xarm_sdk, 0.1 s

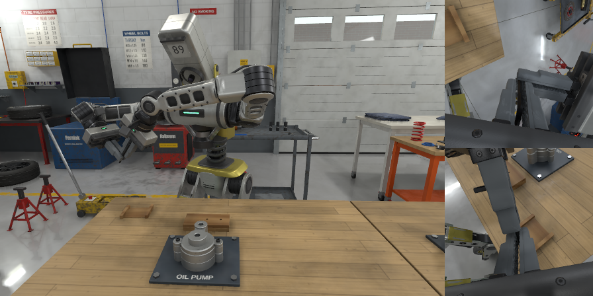R 391 -90 178, 0 76 -65, 100 0 0, 5. L 386 -68 193, 0 -65 -76, 0 -76 65, 10. Base. Camera 911 562 404, -85 -45 -26, -47 88 -1
right.set_servo_cartesian([390.8, -90.4, 177.5, -179.8, -49.6, 89.7])
right.set_gripper_position(35)
left.set_servo_cartesian([386.1, -68.0, 193.3, 139.7, -0.1, 0.3])
left.set_gripper_position(75)
base.move(0.0, 0.0, 0.0)

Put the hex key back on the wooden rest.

right.set_servo_cartesian([390.9, -90.4, 177.6, -179.6, -49.6, 89.4])
right.set_gripper_position(0)
left.set_servo_cartesian([385.9, -67.9, 193.3, 139.7, -0.1, 0.5])
left.set_gripper_position(151)
